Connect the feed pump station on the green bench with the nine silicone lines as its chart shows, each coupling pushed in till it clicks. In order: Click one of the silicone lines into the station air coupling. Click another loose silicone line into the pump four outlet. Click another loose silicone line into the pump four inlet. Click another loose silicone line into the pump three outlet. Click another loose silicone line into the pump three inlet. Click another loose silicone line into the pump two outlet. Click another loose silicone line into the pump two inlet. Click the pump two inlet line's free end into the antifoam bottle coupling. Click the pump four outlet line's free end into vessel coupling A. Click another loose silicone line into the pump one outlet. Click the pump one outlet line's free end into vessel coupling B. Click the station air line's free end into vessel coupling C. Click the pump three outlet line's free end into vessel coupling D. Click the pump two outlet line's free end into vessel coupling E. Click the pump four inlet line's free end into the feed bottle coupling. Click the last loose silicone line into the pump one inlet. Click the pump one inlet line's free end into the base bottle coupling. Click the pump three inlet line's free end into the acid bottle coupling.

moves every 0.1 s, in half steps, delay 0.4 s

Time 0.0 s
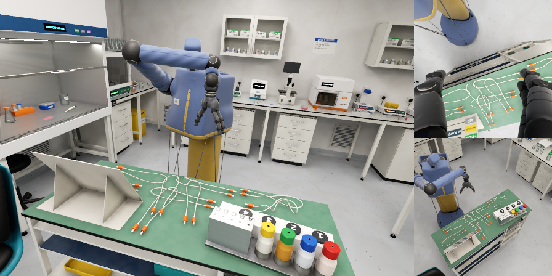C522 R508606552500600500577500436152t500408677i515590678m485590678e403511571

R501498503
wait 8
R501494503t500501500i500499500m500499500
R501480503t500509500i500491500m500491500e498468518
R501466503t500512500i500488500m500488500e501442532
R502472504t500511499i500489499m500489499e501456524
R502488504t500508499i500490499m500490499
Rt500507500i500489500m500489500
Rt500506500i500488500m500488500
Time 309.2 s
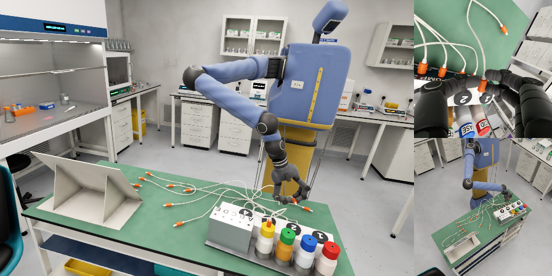C522 R598643441546588484589454500006t500484658i515512660m485514660e489533526

R451482480509550460500e468544586
R451482480510550459500e473546585
R451482480511550457500
R451482480509548456500
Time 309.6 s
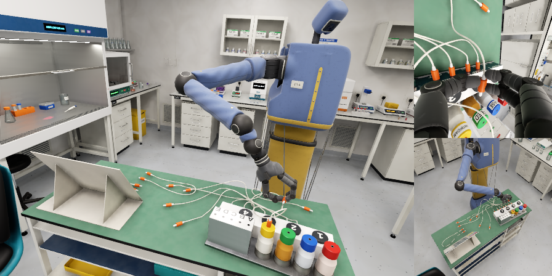C522 R587639436557575468567434465006t500484658i515512660m485514660e477544547

R451482480508546455500
R452482478508546455500
R452482478508544455500e496544562
R450482477507544452500e499542557
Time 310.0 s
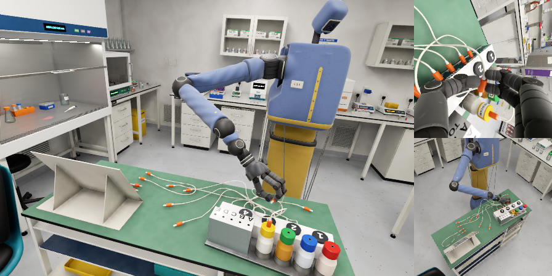C522 R576635431563560451527424441006t500484658i515512660m485514660e471552564

R450482477507542449500e503546554
R449482479505542448500e506548549
R450482477503540447500
R451482476502538446500
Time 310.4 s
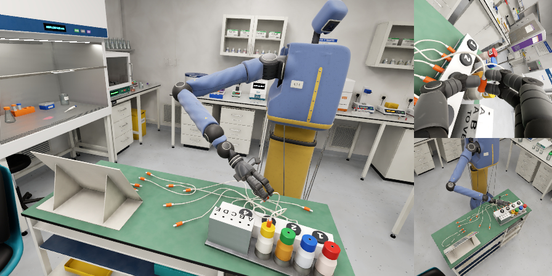C522 R566632427561546436486426434006t500484658i515512660m485514660e470562578

R455486471502536446500
R456492465500536445500
R467502455497534446500
R487514446495530449500e549586477
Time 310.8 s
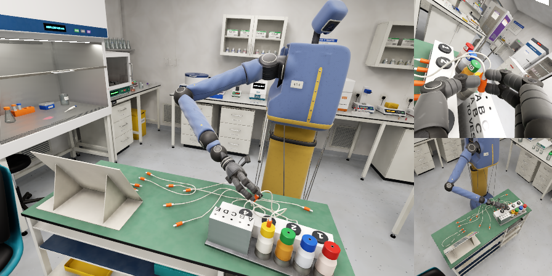C522 R552627421551525418437447444006t500484658i515512660m485514660e471571588

R504524446493522462500e550576463
R512524455495512482500
R513516473
R511506490
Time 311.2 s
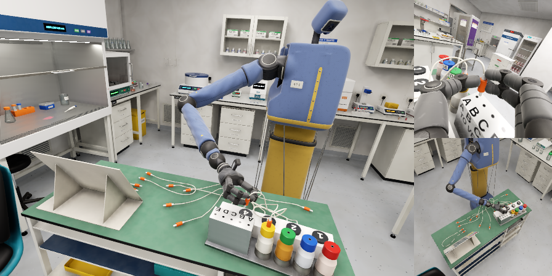C522 R543625412537508407410478463006t500484658i515512660m485514660e476584591

R506500499
hold
R504498500
hold
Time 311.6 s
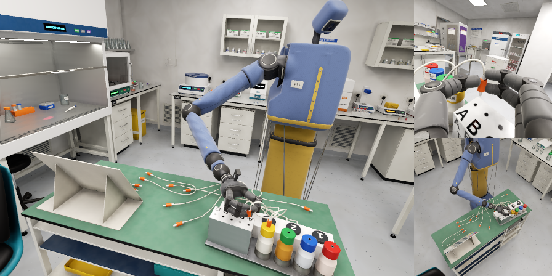C522 R544630404530501405405489470006t500484658i515512660m485514660e483595585

hold
R507498500
hold
hold
hold
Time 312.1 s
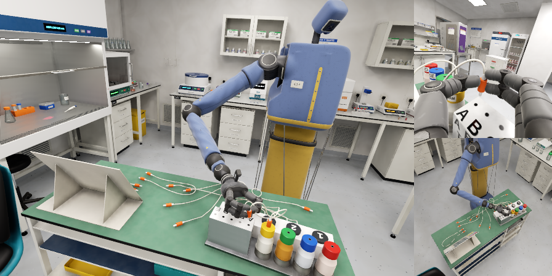C522 R544630404530501405405489470006t500484658i515512660m485514660e484595584

R507498504503500499500
R510504507504500498500
R509514504
R506524502
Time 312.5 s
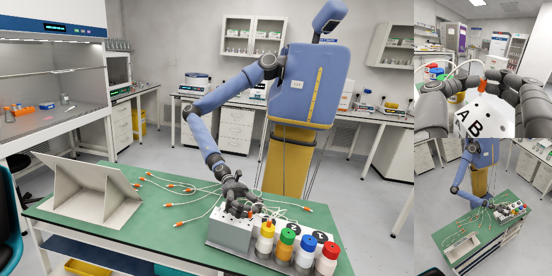C522 R544630403530501405405489470006t500484658i515512660m485514660e484595584

R503522502
R503514502
R502510501
R502510501
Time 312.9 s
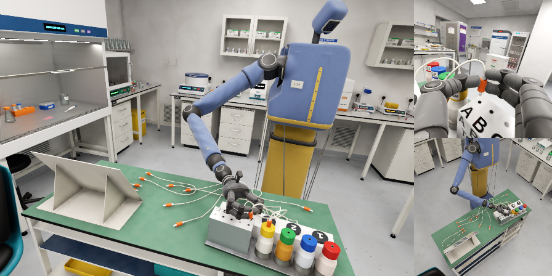C522 R546633404530503405405491470006t500484658i515512660m485514660e484596585

R503508502
R504506500
R504504500
hold
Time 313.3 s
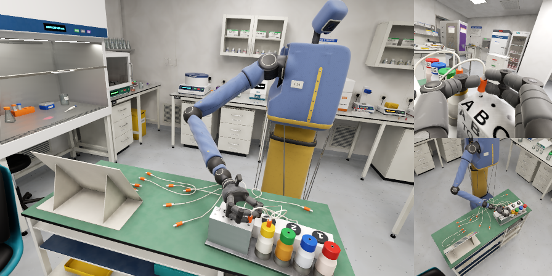C522 R546637404530503405405491470006t500484658i515512660m485514660e486598584

hold
R503504502498500506500
R503510502497500512500
R503512502e500498493
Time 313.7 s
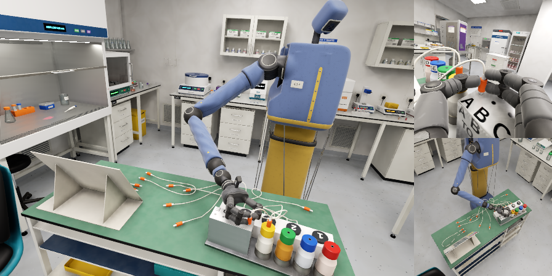C522 R545638404530503405405490470006t500484658i515512660m485514660e487599584

R502512501
R502516501
R502518501
hold
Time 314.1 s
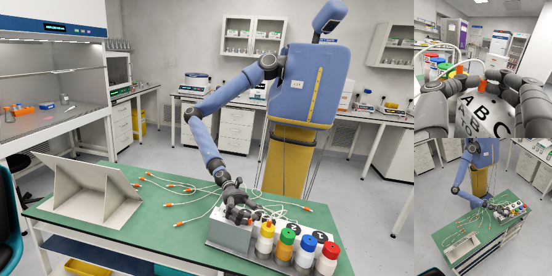C522 R546639404530503405406485470006t500484658i515512660m485514660e487599584

hold
R503506502
R503502502
R503500502
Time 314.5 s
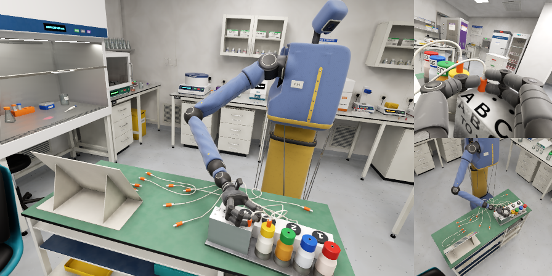C522 R546640404530503405406485470006t500484658i515512660m485514660e487599583

hold
hold
R503498502
R503496502
R502494501
